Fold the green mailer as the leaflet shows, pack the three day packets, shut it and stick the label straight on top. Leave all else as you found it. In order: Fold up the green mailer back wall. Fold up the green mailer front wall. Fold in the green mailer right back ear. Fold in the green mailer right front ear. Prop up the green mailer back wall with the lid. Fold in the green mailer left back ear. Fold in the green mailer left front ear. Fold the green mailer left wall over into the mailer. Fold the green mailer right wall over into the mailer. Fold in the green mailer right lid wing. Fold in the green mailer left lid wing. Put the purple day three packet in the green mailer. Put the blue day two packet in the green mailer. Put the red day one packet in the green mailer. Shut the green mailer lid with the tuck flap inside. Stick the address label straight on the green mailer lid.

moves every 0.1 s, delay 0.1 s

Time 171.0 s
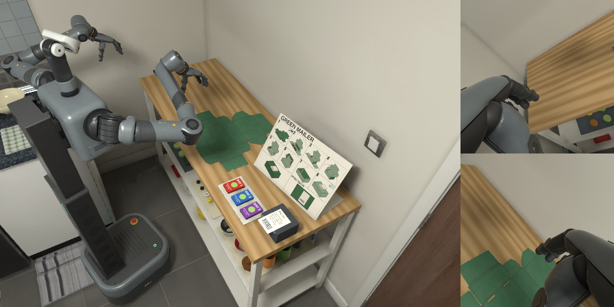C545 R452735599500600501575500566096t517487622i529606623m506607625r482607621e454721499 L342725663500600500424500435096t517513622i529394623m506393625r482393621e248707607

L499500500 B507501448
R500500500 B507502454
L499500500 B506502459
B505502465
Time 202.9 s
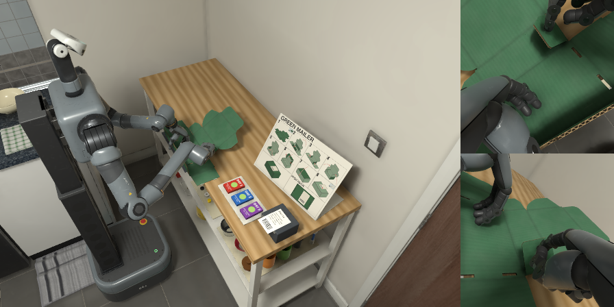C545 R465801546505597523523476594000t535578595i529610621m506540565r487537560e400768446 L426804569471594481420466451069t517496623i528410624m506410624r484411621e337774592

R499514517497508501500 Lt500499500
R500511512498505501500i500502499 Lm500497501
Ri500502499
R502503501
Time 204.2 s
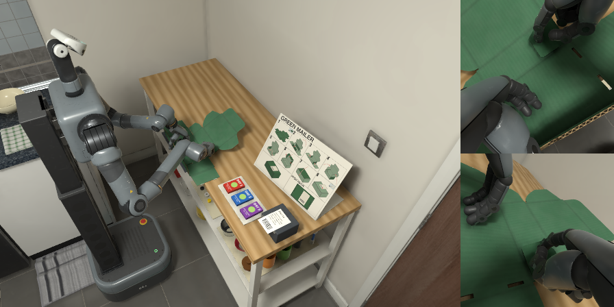C545 R464806552507598519532480593000t535578595i529609620m506540565r487537560e398772454 L426804569472594481419466452070t516497624i527410625m506410625r484411621e337774592

Ri500497501 Lt500499500i501490498
R500494499 Lt500496500i500499500m500501500r500505500
R495483497i500498501 Lt501491500i500505500m500503500
R493474494i500499501 Lt501487500i500507501m500503500
R493469492 Lt500491500i500504500
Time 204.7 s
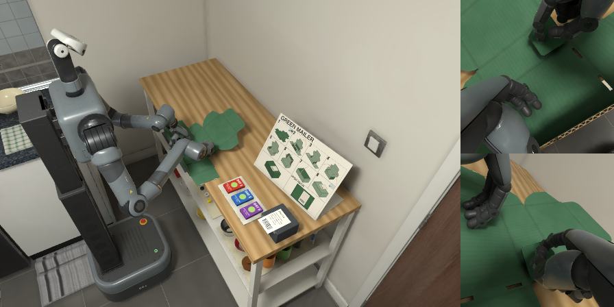C545 R462801551507598519532480592000t535578595i529607621m506540565r487537560e397772452 L427805569472594481420466451065t517494624i527413624m506413624r484415621e337774592

R491471484501498500500i500503499 Li500504500m500503500r500504500
R487478475503495500500 Lt500499500i500503500m500502500
R483489464505490500500e482488464 Lt500501500i500502500m500501500
R479498457507486500500e475482458 Lt500502500i500501501m500499500
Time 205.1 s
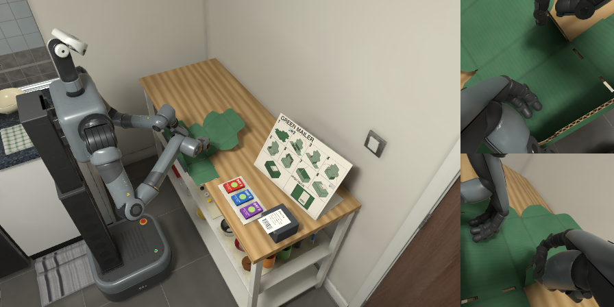C545 R458790543506597522527477593000t535578595i529609621m506540565r487537560e393768441 L427805569472594481420466452059t517490624i527415624m506415624r484418621e337774592

R476504453508484500500e472477456 Li500500501
R476505452508484500500e472475461 Lt500501500
R476506453508484500500e472478469
R478506456508484500500e474482478
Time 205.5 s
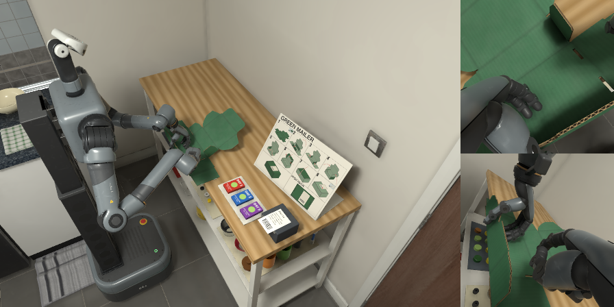C545 R447791523501594534505466594000t535578595i529610621m506540565r487537560e380758424 L427805569472594481419466452062t517493623i527414625m506414624r484419621e337775593

R484513467506487500500
R493523482503493500500 Lt500500501m500499500
R500531493501498501500
R503534499
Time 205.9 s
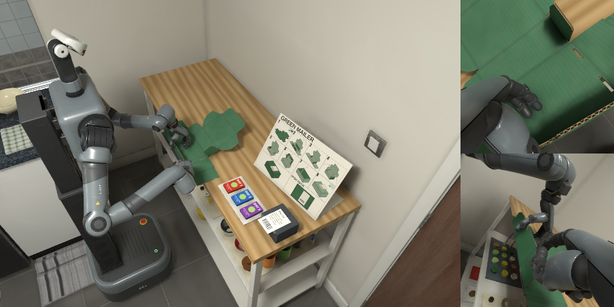C545 R441798511497591540491459591000t535578595i529610621m506540565r487537560e374757422 L427805569472594481419466451064t517495624i527414625m506414624r484419621e337775593

R508528503499499500500 Lt500498500
R515516505497498500500
R520505507496497500500
R523499510494496499500 Lt500499500
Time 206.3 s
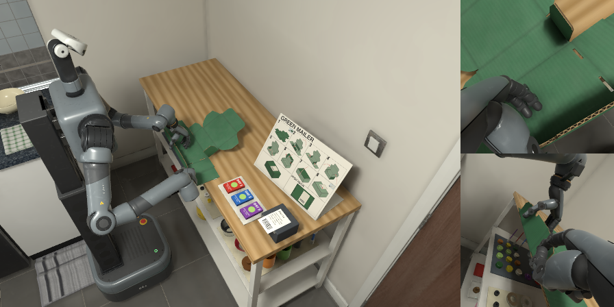C545 R445807512495592539490461592000t535578595i529610621m506540565r487537560e381759425 L427805569472594481419466452065t517495624i527414625m506414624r484419621e337775593

R522496514493495498500
R520496518493494499500
R517496521492493499500
R513495524492493498500
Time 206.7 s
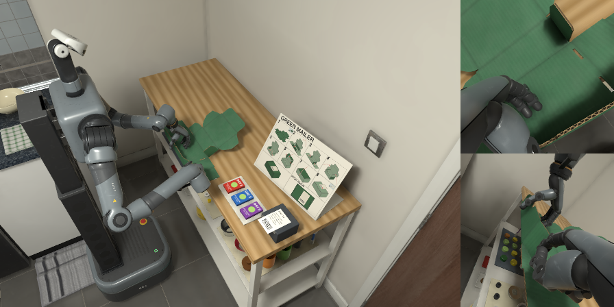C545 R453806518494596529481470594000t535578595i529610621m506540565r487537560e396760430 L427805569472594481419466451065t517495624i527414625m506414624r484419621e337775593

R507495526492493498500i500501500
R502495527492493497500
R497495526492493497500
R492495525492493497500
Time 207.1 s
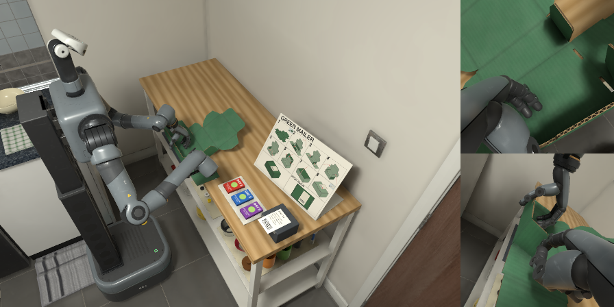C545 R456804527495598518471481594000t535578595i529609621m506540565r487537560e406760435 L427805569472594481419466451065t517495624i527414625m506414624r484419621e337775593

R487495522492493497500i500502499
R484495518492493497500
R482496514493493497500
R481496510493493497500
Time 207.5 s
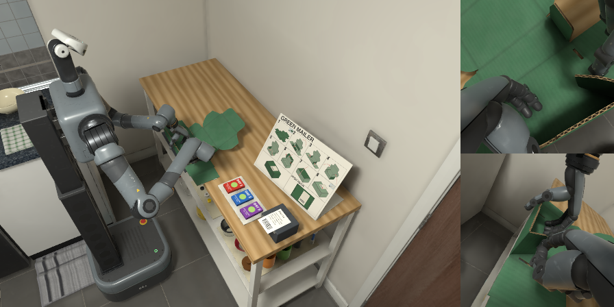C545 R450802537498600504459496591000t535578595i529609621m506540565r487537560e414759442 L427805569472594481419466452065t517496624i527414625m506414624r484419621e337775593

R486498506495495498500
R494499502
hold
R501501500500500500500
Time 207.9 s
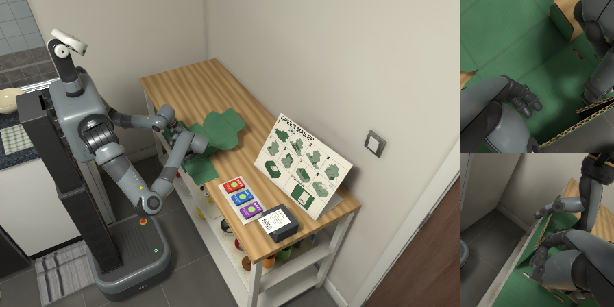C545 R445801539501600498454502589000t535578595i530610620m506540565r487537560e415759443 L427805569472594481419466452065t517496624i527414625m506414624r484419621e337775593

hold
hold
R501492501
R501480501
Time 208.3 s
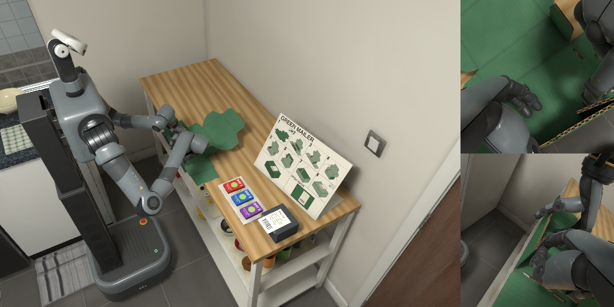C545 R445801539501600498454502589000t535578595i530611620m506540565r487537560e416759443 L427805569472594481419466452065t516496624i527414625m506414624r484419621e337775593

R504473500501500501500
R508473497503500502500
R514477491508501504500
R521481484513502506500i500499500
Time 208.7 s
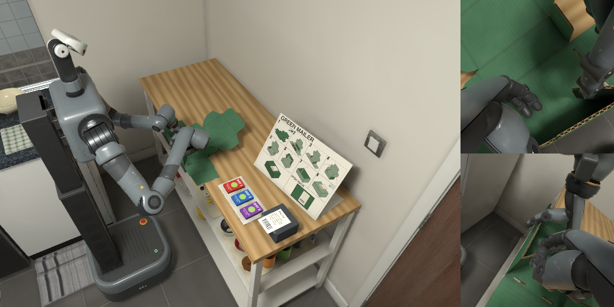C545 R447789538499600502454498589000t535578595i530611620m506540565r487537560e417756441 L427805569472594481419466452065t517496624i527414625m506414624r484419621e337775593

R525484480516503508500
R527486479516503508500
R527486480516503508500e491505498
R526486480516503508500
